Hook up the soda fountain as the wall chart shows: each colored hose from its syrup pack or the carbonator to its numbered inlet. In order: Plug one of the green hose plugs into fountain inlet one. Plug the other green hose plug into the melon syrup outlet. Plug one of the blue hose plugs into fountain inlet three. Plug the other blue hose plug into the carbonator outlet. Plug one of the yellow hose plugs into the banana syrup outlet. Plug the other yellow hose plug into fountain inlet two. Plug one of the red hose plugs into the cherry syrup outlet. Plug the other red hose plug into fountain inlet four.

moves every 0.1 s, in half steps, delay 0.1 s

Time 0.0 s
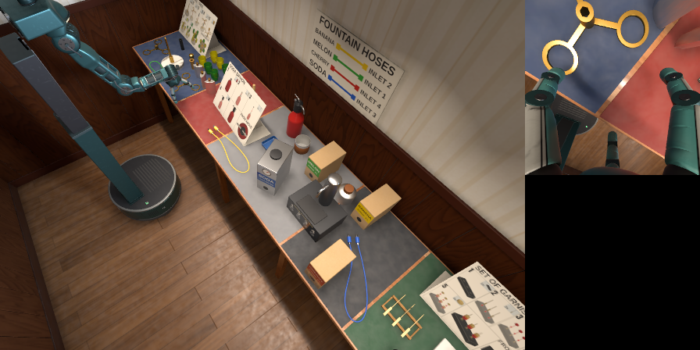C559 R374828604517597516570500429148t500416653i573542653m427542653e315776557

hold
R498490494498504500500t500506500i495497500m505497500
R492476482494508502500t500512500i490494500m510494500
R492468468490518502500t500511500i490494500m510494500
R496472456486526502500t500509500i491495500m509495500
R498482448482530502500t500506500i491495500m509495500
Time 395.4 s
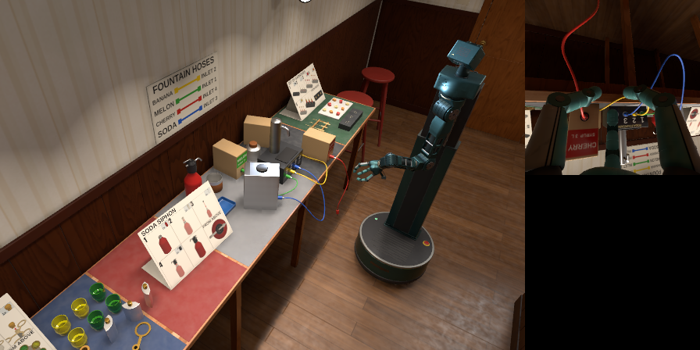C540 R658852684429568517449466421039t500472653i524514652m476514653e750821684

R511538496542454473500
R507542499541454472500
R506552501542456468500
R504560500541462465500
R500564500529482473500
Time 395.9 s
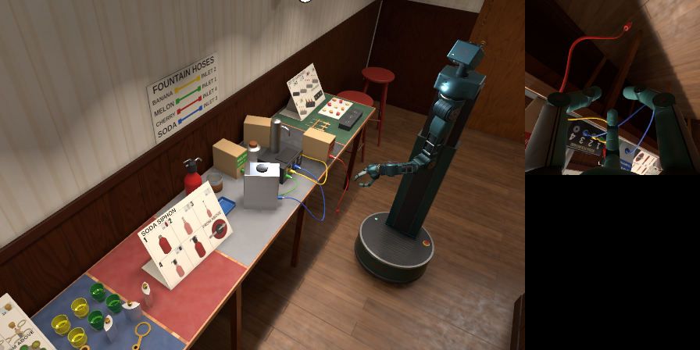C540 R660863684442579519484511402039t500472653i524514652m476514653e751821684

R497560501518504484500
R497538501508510492500
hold
hold
hold
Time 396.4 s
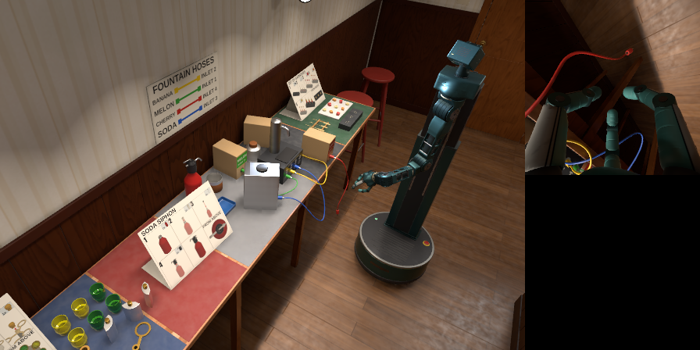C540 R661875684453583529491528404039t500472653i524514652m476514653e744821681

R500502500
R500510500e500510500
R498520499e500522500
R500530500e500534500
R500540500e500540500
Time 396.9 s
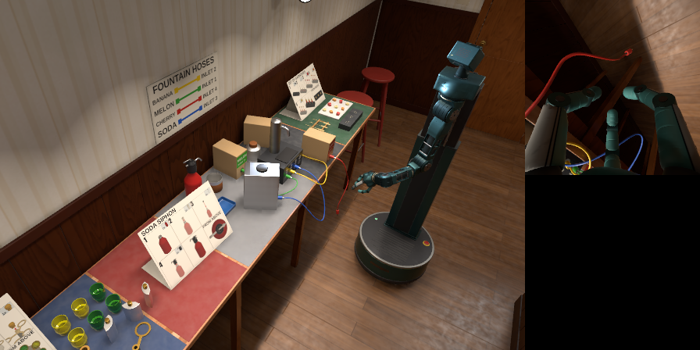C540 R661877684453583529491528404039t500472653i524514652m476514653e744823681

R500550500e500544500
R500554500e498544499
R500550500e498542499
R500542500e500540500
R500540500e500542500
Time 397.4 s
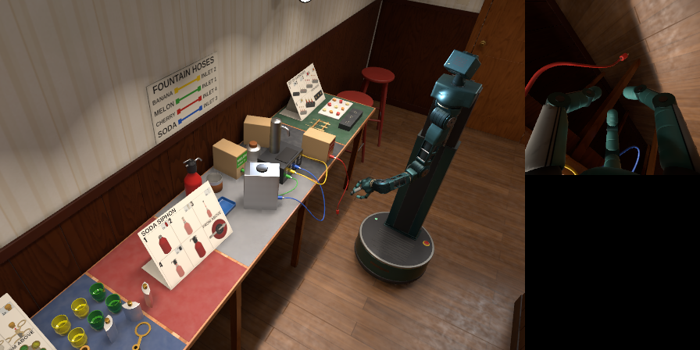C540 R661890684453583529491528404039t500472653i524514652m476514653e744834680

R500540500e500542500
R500540500e500542500
R500542500e500542500
R500544500e500542500
R500542500e500542500
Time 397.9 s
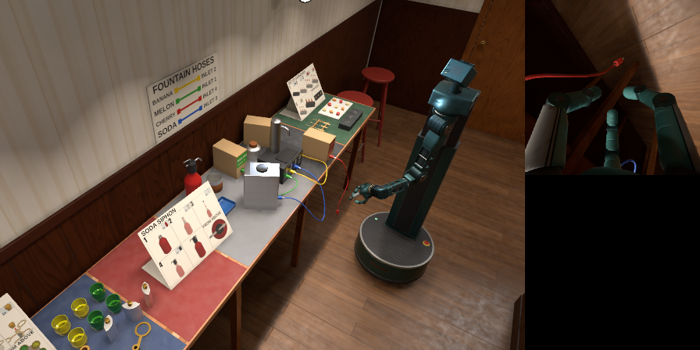C540 R661900684453583529491528404039t500472653i524514652m476514653e744845680

R500542500e500542500
R500538500e502542501
R500540500e502542501
R500544500e500542500
R500544500e500542500
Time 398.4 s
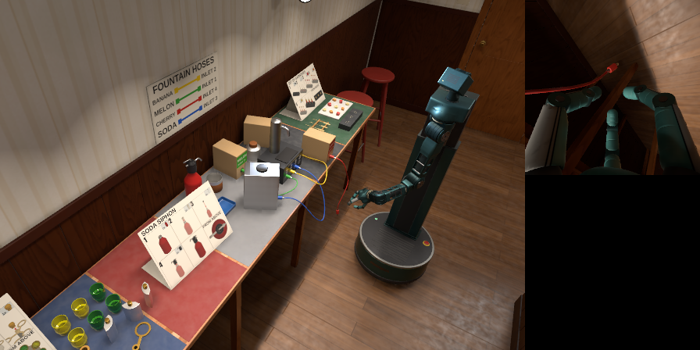C540 R661912684453583529491528404039t500472653i524514652m476514653e744856680

R500540500e500542500
R500540500e502542501
R502540501e502542501
R500540500e502542501
R500534500e502542501
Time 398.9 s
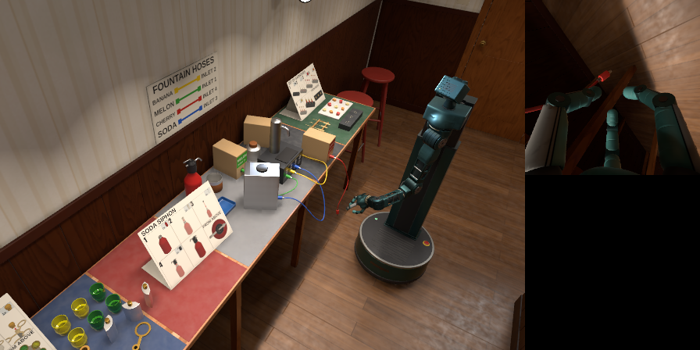C540 R661923684453583529491528404039t500472653i524514652m476514653e744867681

R500524500e502538501
R500514500e502522501
hold
hold
R491508511501500503500
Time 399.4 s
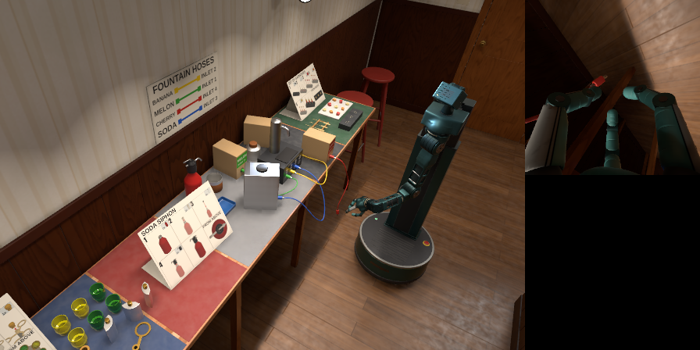C540 R661928684453583529491528404039t500472653i524514652m476514653e744875681

R484514521501502503500
R494510513
R504504500
R496500505
R478500515
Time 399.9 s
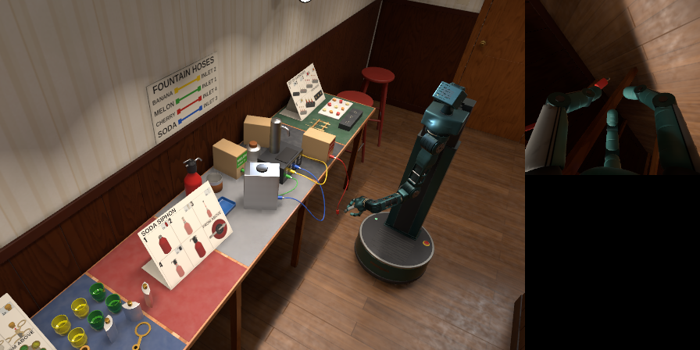C540 R659930687452583529490528405039t500472653i524514652m476514653e744875681

R479500513
R489502504
R497500501
hold
hold
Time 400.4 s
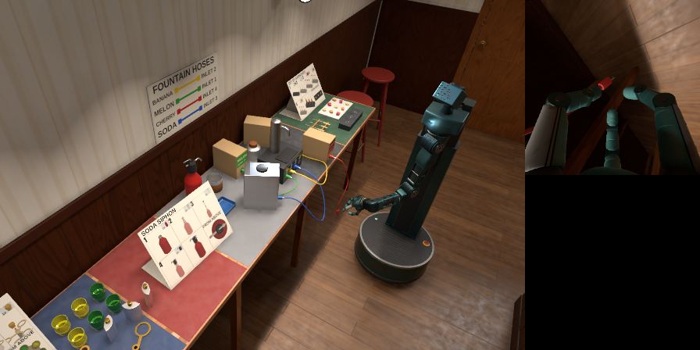C540 R656930689452583529490528405039t500472653i524514652m476514653e741874680

hold
R489520510491500492500
R478540521480498485500
R472546525477498482500
R473544523479498482500
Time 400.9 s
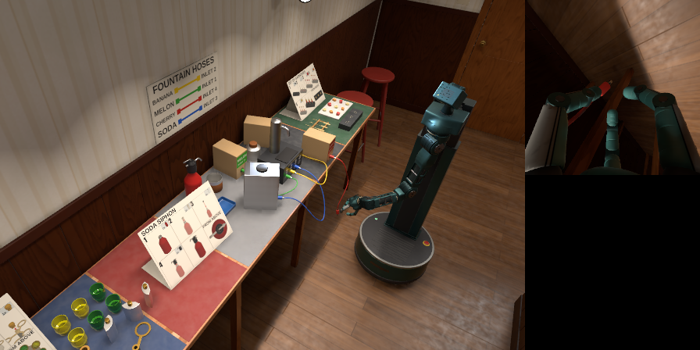C540 R653936691458588521492520402039t500472653i524514652m476514653e739874680

R473530521487500490500
R475514518
R479504513500500500500
R484504511
R491502505
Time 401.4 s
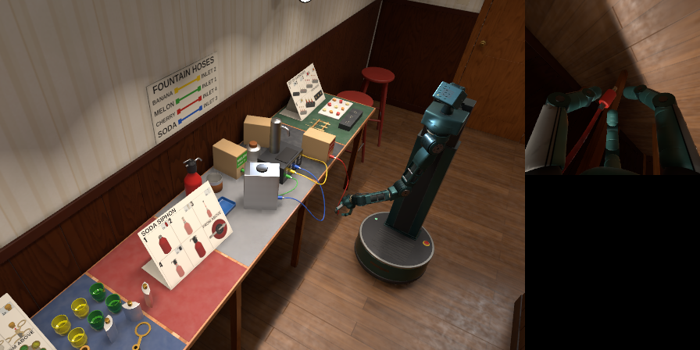C540 R647941696464592514494513401039t500472653i524514652m476514653e730872680

R495500502
hold
Rt500506500i496498500m505497500
hold
Rt500506500i496498500m505497500
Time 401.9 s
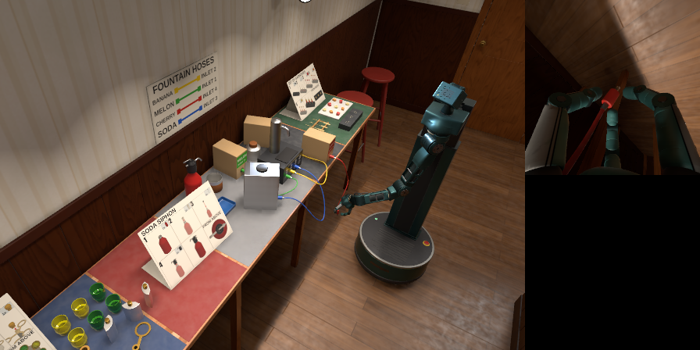C540 R646942696464592514494513401034t500475653i523513652m478513653e728872680

Rt500505500i496498500m505497500
Ri496498500
Rt500501500i498499500m501499500
Rt500506497i493496497m507496496
Rt500511495i488493494m514492493
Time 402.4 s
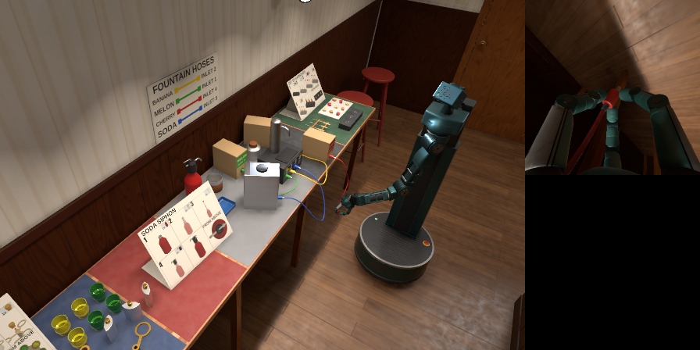C540 R646942696464592514494513401023t500481653i518510652m483510653e728872680

Rt500520490i478487486m524486485
Rt500529482i471483476m534480473
Rt500533478i472484475m537478467
Rt500528483i479488483m532481474
Rt500524486i485491489m527483480
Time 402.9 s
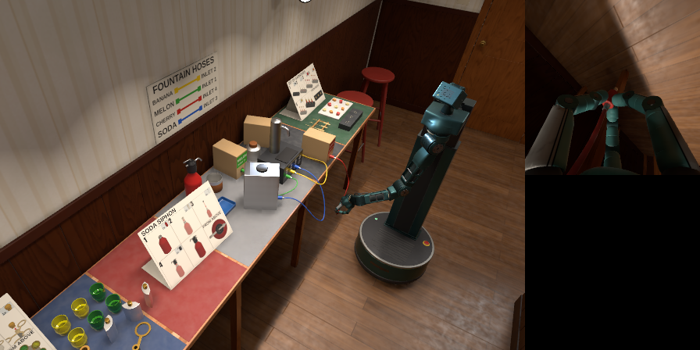C540 R646942696464592514494513401011t500483652i507504647m486508651e728872680

Rm527483480
Rm527483479
R506494496497504501500m527483479
R514480487493510506500m527482479
R518470477489518510500m527482479
R516468474486524513500m527482479
R510470476482528516500t500527483i481489486m530480475
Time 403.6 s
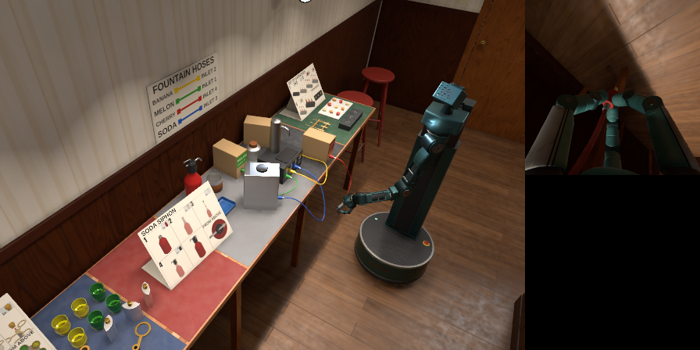C540 R648939694462591513489510401011t500483652i507504647m486508651e732873680

R507470479479530517500i482489487m530480476
R505470478479530517500t499524485i485491489m527481479
R504470480479528517500t499524486m526481479
R504470480479528517500t499524486m526481479
R503468482478528516500t499524486m526481479
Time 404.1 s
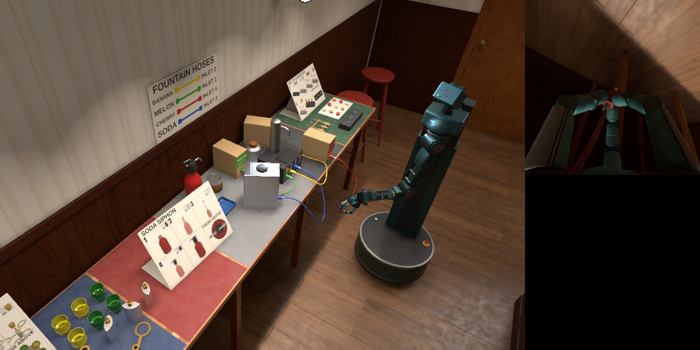C540 R650930688450586509461487409011t500483652i507504647m486508651e736874681

R503468482476526516500t499524486m526481479
R503466482476526516500t499524486i485491490m526480479
R503464482476526516500t499524486m526480479
R502462481476526516500t499524486m526480479
R501462483475524518500t499524486m526480479
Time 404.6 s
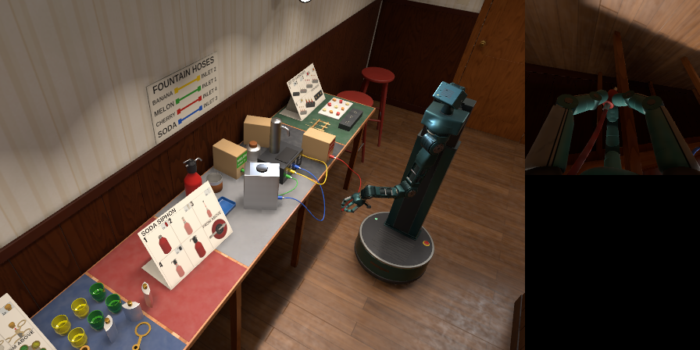C540 R650921683439579506444462426011t500483652i507504647m486508651e740874681

R501460483475524518500t499524486i486491490m526480479
R503456484475524518500t499525485i486491490m526479479
R501454483475524518500t499525485i486491490m526479478
R500454485473524517500t499525485i486491490m526479478
R497452486472522519500t499525485i486491490m526479478
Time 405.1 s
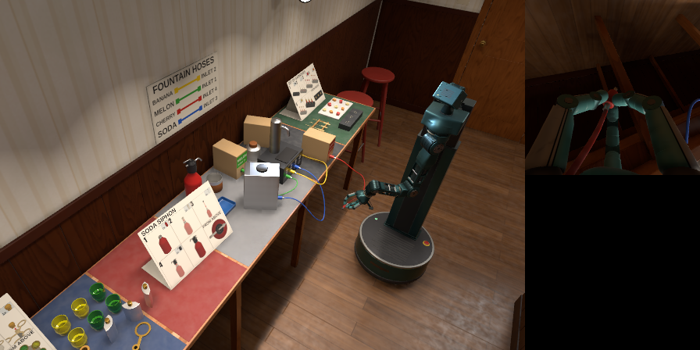C540 R651909678428570504438439451011t500483652i507504647m486508651e743875682

R497450486472522519500t499525485i487491491m526479478
R497450488473522517500t499525485m526479478
R497446488473522517500t499525485m526479478
R494444489472522519500t499525485i487492491m526478478
R492442488472522519500t499525484i487492491m526478478
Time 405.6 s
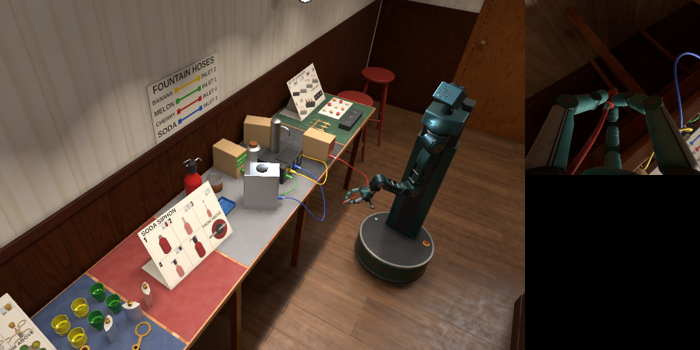C540 R650895674419558504442421481011t500483652i507504647m486508651e745875683

R491442490472522519500t499525485m526478478
R489438491472520519500t499525485i488492492m526478478
R488436493472520519500t499526485i488492492m526478478
R485434495472520519500t499526484i488492492m526478477
R483434495471520518500t499526484i488492492m526478477
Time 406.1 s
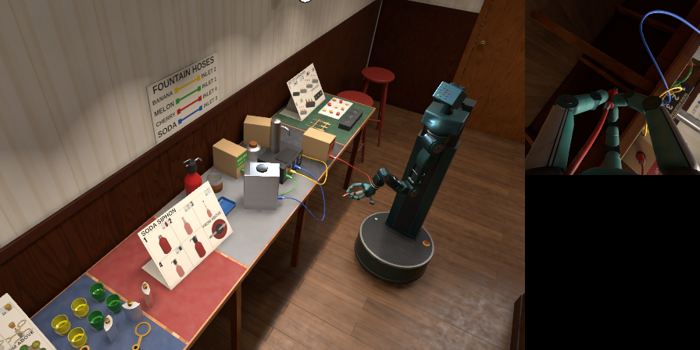C540 R647879672411546508455411513011t500483652i508504647m486508651e743875682

R480432496471520518500t499526484i488492492m526478477
R475428498471520518500t499526484i489492492m526477477
R470426500471520518500t499526484i489492493m526477477
R464426502471518518500t499526484i489493493m526477477
R456424505469518515500t499526484i489493493m526477477
